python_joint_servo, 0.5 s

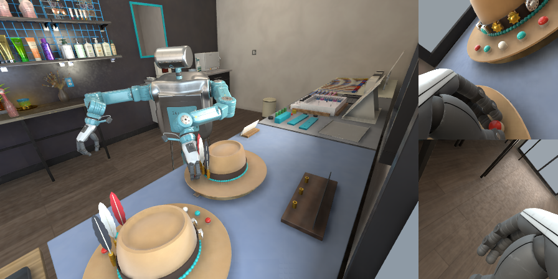R joints 99 71 -82 111 58 -86 73, 540 -400 886, -9 1 -100, 84 -54 -8, 25, tips 15 27 124, 24 67 125, 6 67 125. L joints 97 14 -83 62 45 -83 80, 712 136 854, 1 0 -100, -87 -50 0, 9, tips 15 -34 124, 25 -58 126, 6 -59 125. Torso joints 186. Base. Camera 1339 266 1320, -90 -8 -44, -6 100 -6
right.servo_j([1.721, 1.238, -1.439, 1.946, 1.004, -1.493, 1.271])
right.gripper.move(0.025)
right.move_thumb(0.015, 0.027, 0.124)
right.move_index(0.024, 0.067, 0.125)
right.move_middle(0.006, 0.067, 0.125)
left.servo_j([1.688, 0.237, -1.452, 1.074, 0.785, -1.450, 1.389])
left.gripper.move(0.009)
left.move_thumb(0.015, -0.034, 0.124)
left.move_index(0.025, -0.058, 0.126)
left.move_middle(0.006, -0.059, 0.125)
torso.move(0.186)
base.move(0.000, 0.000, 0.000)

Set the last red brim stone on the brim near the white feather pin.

left.servo_j([1.682, 0.237, -1.453, 1.074, 0.781, -1.446, 1.392])
left.gripper.move(0.000)
left.move_thumb(0.016, -0.038, 0.123)
left.move_index(0.024, -0.055, 0.125)
left.move_middle(0.006, -0.057, 0.124)
